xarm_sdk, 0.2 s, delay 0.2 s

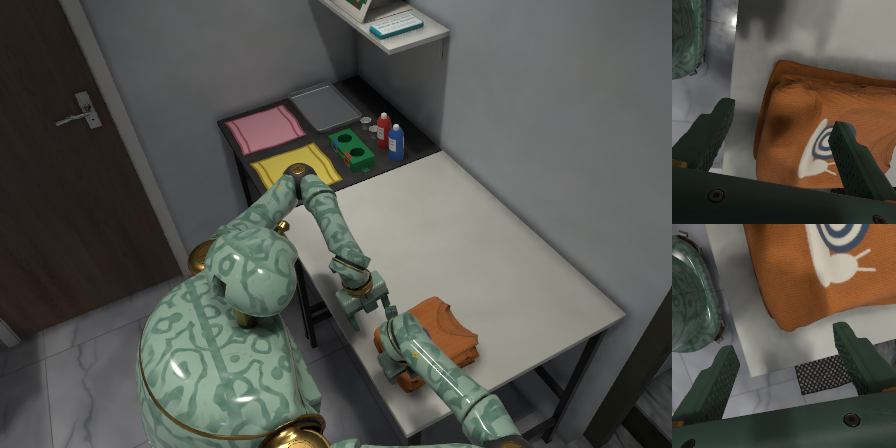R 389 -69 933, 17 16 -97, 98 0 17, 77. L 385 92 934, 17 -9 -98, 99 0 17, 77. Base. Camera 57 -568 1990, 26 66 -70, 89 -44 -8
right.set_servo_cartesian([388.5, -69.0, 932.8, 169.8, -8.9, 91.7])
right.set_gripper_position(591)
left.set_servo_cartesian([384.6, 92.3, 933.7, 170.2, 4.8, 89.2])
left.set_gripper_position(593)
base.move(0.0, 0.0, 0.0)

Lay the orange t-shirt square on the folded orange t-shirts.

right.set_servo_cartesian([384.8, -107.5, 973.2, 173.2, -5.8, 90.7])
right.set_gripper_position(707)
left.set_servo_cartesian([382.3, 131.2, 972.9, 174.0, 3.2, 89.5])
left.set_gripper_position(709)
base.move(-0.1, -0.3, 0.0)
